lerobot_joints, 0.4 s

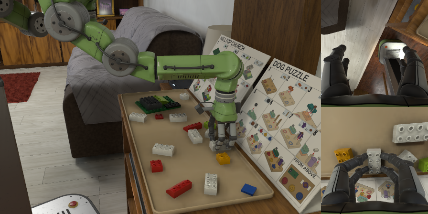R joints 35 15 27 49 144 112 43, 482 -479 28, 0 0 -100, 41 91 0, 25, tips 18 -21 145, 18 20 145, -18 20 146, -18 -21 146. L joints 22 -38 83 69 65 -153 133, 393 320 190, 0 0 -100, 0 -100 0, 126, tips 18 74 147, 18 -74 147, -18 -74 147, -18 74 147. Torso joints 745. Base. Camera -147 -1058 523, 52 75 -41, 83 -56 0
{"right_j1.pos": 35.0, "right_j2.pos": 15.4, "right_j3.pos": 27.1, "right_j4.pos": 48.9, "right_j5.pos": 143.5, "right_j6.pos": 111.6, "right_j7.pos": 42.9, "right_grip.pos": 20, "right_thumb_x.pos": 18.1, "right_thumb_y.pos": -21.1, "right_thumb_z.pos": 145.5, "right_index_x.pos": 18.4, "right_index_y.pos": 20.1, "right_index_z.pos": 145.3, "right_middle_x.pos": -18.4, "right_middle_y.pos": 20.2, "right_middle_z.pos": 145.6, "right_ring_x.pos": -18.4, "right_ring_y.pos": -21.0, "right_ring_z.pos": 145.6, "left_j1.pos": 21.5, "left_j2.pos": -37.8, "left_j3.pos": 83.3, "left_j4.pos": 69.5, "left_j5.pos": 64.5, "left_j6.pos": -153.3, "left_j7.pos": 133.0, "left_grip.pos": 100, "left_thumb_x.pos": 18.4, "left_thumb_y.pos": 74.0, "left_thumb_z.pos": 146.6, "left_index_x.pos": 18.4, "left_index_y.pos": -74.1, "left_index_z.pos": 146.5, "left_middle_x.pos": -18.4, "left_middle_y.pos": -74.1, "left_middle_z.pos": 146.5, "left_ring_x.pos": -18.4, "left_ring_y.pos": 74.1, "left_ring_z.pos": 146.5, "t1.pos": 744.9, "forward.pos": 0.0, "left.pos": 0.0, "turn_left.pos": 0.0}

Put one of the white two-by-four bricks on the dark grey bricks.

{"right_j1.pos": 34.6, "right_j2.pos": 13.7, "right_j3.pos": 29.3, "right_j4.pos": 50.2, "right_j5.pos": 142.1, "right_j6.pos": 114.3, "right_j7.pos": 40.8, "right_grip.pos": 8, "right_thumb_x.pos": 18.1, "right_thumb_y.pos": 1.4, "right_thumb_z.pos": 135.8, "right_index_x.pos": 18.4, "right_index_y.pos": -12.6, "right_index_z.pos": 129.6, "right_middle_x.pos": -18.4, "right_middle_y.pos": -12.5, "right_middle_z.pos": 128.9, "right_ring_x.pos": -18.4, "right_ring_y.pos": 12.6, "right_ring_z.pos": 129.0, "left_j1.pos": 21.6, "left_j2.pos": -37.8, "left_j3.pos": 83.2, "left_j4.pos": 69.5, "left_j5.pos": 64.6, "left_j6.pos": -153.3, "left_j7.pos": 133.0, "left_grip.pos": 100, "left_thumb_x.pos": 18.4, "left_thumb_y.pos": 74.0, "left_thumb_z.pos": 146.6, "left_index_x.pos": 18.4, "left_index_y.pos": -74.1, "left_index_z.pos": 146.5, "left_middle_x.pos": -18.4, "left_middle_y.pos": -74.1, "left_middle_z.pos": 146.5, "left_ring_x.pos": -18.4, "left_ring_y.pos": 74.1, "left_ring_z.pos": 146.5, "t1.pos": 744.9, "forward.pos": -0.1, "left.pos": 0.0, "turn_left.pos": 0.0}
